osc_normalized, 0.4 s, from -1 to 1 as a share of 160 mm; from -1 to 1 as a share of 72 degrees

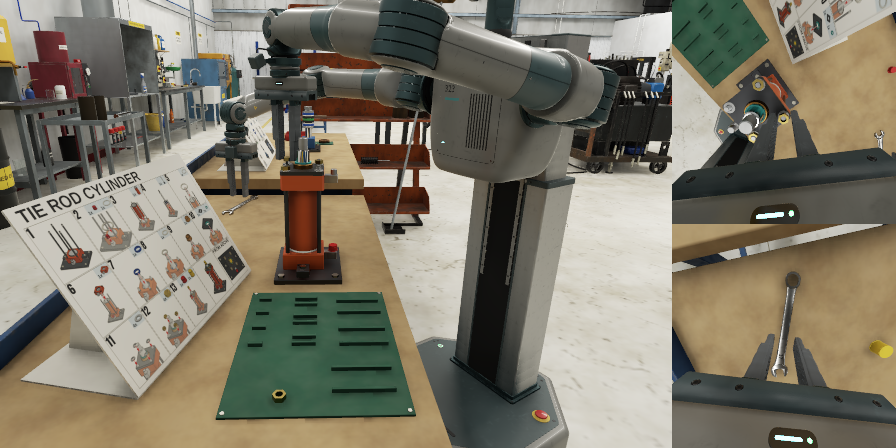R 484 -627 45, 0 0 -100, -66 76 0, 34. L 537 -142 253, 0 1 -100, 54 -84 0, 25. Base. Camera 962 745 430, -50 -80 -33, -85 53 1

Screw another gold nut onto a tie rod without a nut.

[0.000, 0.000, 0.000, 0.000, 0.000, 0.000, 0.47, 0.005, 0.001, -0.001, -0.008, -0.002, 0.696, 0.61, 0.000, 0.000, 0.000]
